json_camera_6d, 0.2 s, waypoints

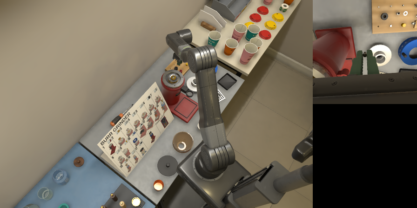R 143 -256 1529, -3 47 88, 61 -69 39, 8. Base. Camera 1450, 3 -47 -88
{"arm": {"position": [0.143, -0.256, 1.529], "rotation": [-0.795, -0.547, 0.264, 0.606, -0.692, 0.392], "gripper": 0.008}, "base": [0.000, 0.000, 0.000]}

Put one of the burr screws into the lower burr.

{"arm": {"position": [0.132, -0.241, 1.464], "rotation": [-0.795, -0.545, 0.267, 0.606, -0.690, 0.396], "gripper": 0.006}, "base": [0.000, 0.000, 0.000]}
